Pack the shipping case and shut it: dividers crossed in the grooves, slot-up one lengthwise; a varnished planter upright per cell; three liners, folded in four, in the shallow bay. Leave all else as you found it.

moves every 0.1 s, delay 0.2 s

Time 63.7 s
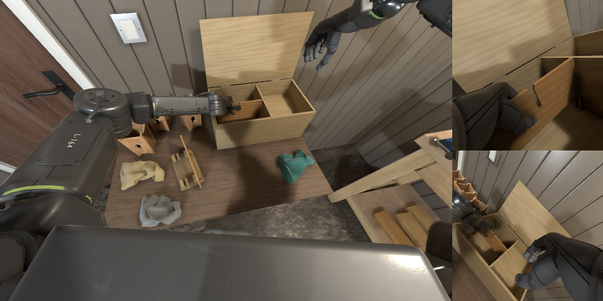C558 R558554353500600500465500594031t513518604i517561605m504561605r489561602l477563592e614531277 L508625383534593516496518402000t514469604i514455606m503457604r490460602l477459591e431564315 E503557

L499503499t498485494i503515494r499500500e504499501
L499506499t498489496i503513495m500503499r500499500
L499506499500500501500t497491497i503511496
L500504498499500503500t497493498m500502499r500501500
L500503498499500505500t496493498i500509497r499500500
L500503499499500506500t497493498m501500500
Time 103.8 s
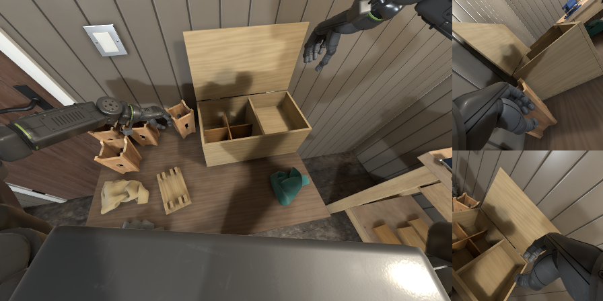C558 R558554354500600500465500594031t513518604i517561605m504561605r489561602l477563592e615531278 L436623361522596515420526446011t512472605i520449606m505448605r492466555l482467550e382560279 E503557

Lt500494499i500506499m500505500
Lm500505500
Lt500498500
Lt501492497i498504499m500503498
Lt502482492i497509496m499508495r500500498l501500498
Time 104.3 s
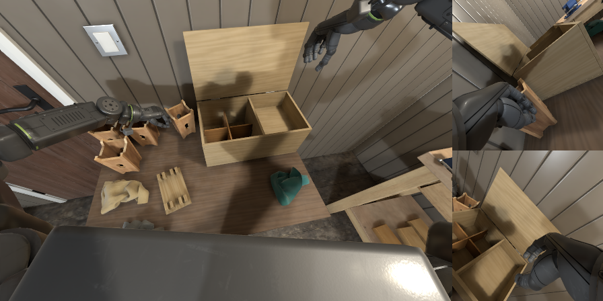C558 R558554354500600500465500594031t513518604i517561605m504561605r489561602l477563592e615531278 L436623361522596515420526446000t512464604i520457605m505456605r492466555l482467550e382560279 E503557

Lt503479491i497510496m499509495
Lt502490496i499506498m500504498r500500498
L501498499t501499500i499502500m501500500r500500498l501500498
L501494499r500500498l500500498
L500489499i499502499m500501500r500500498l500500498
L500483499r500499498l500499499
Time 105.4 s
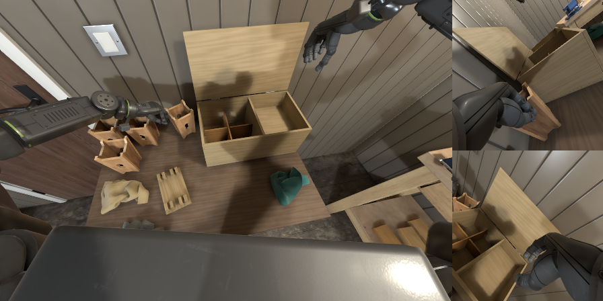C558 R558554354500600500465500594031t513518604i517561605m504561605r489561602l477563592e615531278 L436616361522596515420526446000t512464604i520460605m505456605r492465551l482466546e381556277 E503557

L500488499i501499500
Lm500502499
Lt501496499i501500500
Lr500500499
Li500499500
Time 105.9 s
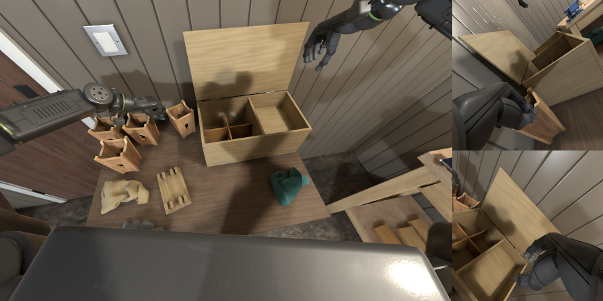C558 R558554354500600500465500594031t513518604i517561605m504561605r489561602l477563592e615531278 L436610361522596515420526446000t512464604i521460605m505457605r492465552l482466547e380555277 E503557

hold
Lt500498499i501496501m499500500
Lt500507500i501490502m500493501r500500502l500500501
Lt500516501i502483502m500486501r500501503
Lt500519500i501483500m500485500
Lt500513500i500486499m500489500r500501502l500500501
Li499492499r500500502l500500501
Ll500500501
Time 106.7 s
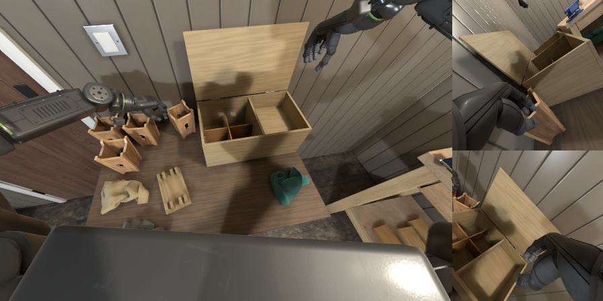C558 R558554354500600500465500594031t513518604i517561605m504561605r489561602l477563592e615531278 L436610361522596515420526446026t512481604i521443606m505442605r492467554l482466548e380555277 E503557

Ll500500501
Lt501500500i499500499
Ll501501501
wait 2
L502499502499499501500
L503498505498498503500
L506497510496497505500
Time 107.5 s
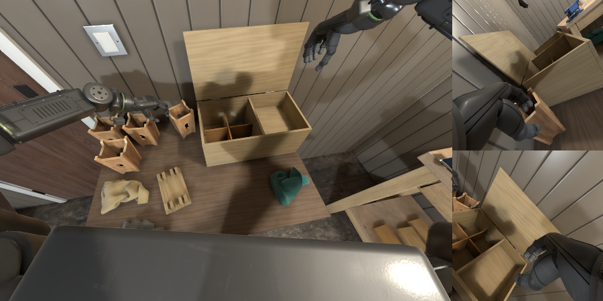C558 R558554354500600500465500594031t513518604i517561605m504561605r489561602l477563592e615531278 L436610361521597514421526445030t513482604i520439605m505440606r492466556l483467550e380555277 E503557

L507497514495496507500
L510496518494496509500
L511496520493495510500
Re499499501 L510498518493495509500e520486528
L507501514495496508500
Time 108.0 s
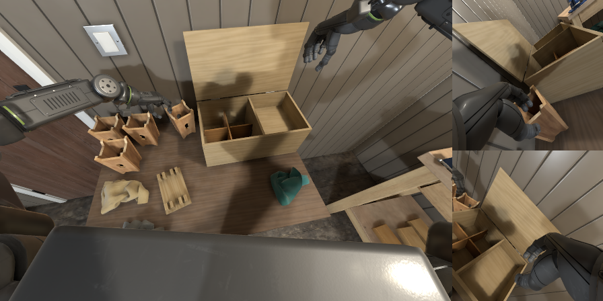C558 R558554354500600500465500594031t513518604i517561605m504561605r489561602l477563592e615531278 L439610367511599508421514440030t513482604i520439605m505440606r492466556l483467550e385552285 E503557

L504505509497497505500
R500499498 L503511505
L501514502
L501517500
L500517499
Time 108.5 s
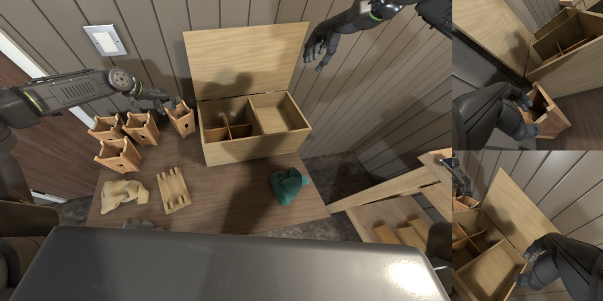C558 R558554354500600500465500594031t513518604i517561605m504561605r489561602l477563592e614531278 L440613371504600503423505436030t513482604i520439605m505440606r492466556l483467550e390550291 E503557

L500517499
L500517498
L501516499
L501515499
L500513499
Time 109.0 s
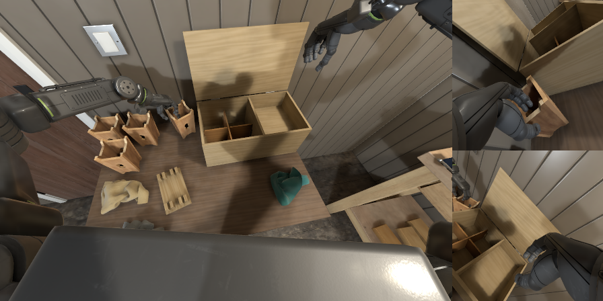C558 R558554354500600500465500594031t513518604i517561605m504561605r489561602l477563592e614531278 L440620371504600503423505436030t513482604i520439605m505440606r492466556l483467550e391554292 E503557

L500509499
hold
hold
hold
Lt500498500i500502500m500503499
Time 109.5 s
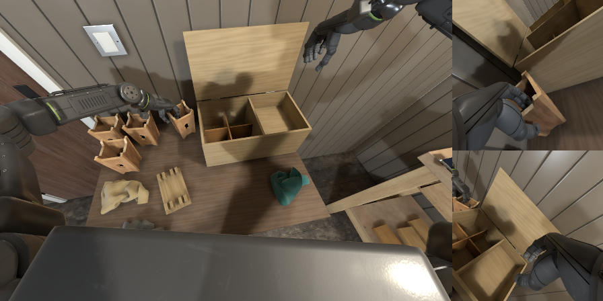C558 R558554354500600500465500594031t513518604i517561605m504561605r489561602l477563592e614531278 L440624371504600503423505436030t513482604i520439605m505440606r492466556l483467550e391555293 E503557

Lt500496500i500504500m500506499
Lt500496500m500505500
Lt500496500i500504500m500504500
Lt500497500i500504500m500504500
Lt500497500i500504500m500505500
Lt500496500i500504500m500504500
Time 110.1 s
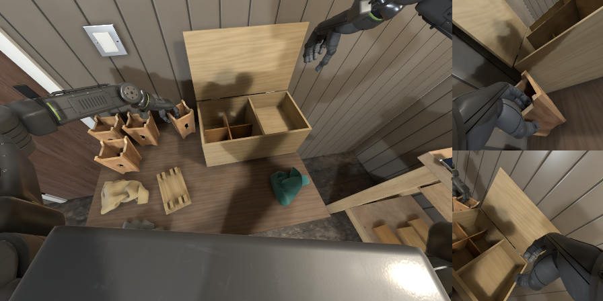C558 R558554354500600500465500594031t513518604i517561605m504561605r489561602l477563592e614531278 L440624371504600503423505436018t513477604i520445605m505447605r492466556l483467550e391555293 E503557

Li500504500m500504500
Lt500496500i500504500m500505500
Lt500496500i500504500m501500500
Li500504500m500499500
Lt499496500i500504500
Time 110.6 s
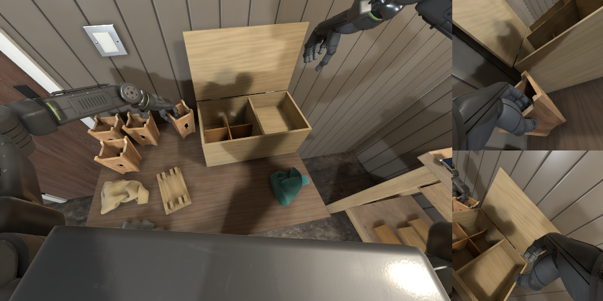C558 R558554354500600500465500594031t513518604i517561605m504561605r489561602l477563592e614531278 L440624371504600503423505436009t513472604i520451605m505452605r492466556l483467550e391555293 E503557

Lt499496500i500499500
Lt500498499i500502499m500502499
Lt501492497i499506498m500505498r500500498l500500499
Lt502486494i498510496m500509496l500500498
Lt502484493i498510496r500500497
L500499498t502484494l500500498
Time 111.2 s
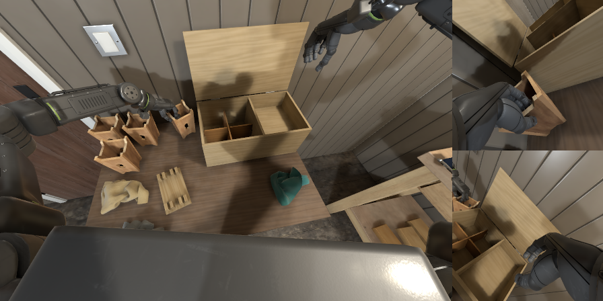C558 R558554354500600500465500594031t513518604i517561605m504561605r489561602l477563592e614531277 L440624371504600503423505436005t513469604i520452605m505452605r492466554l482467549e391555293 E503557

Lm499507497r500500498l501500498
Lr500500498
Lr500500498l500500498
hold
Lr500500498l500500498
L500497499
L500494498r500499498l500499499
L500490498
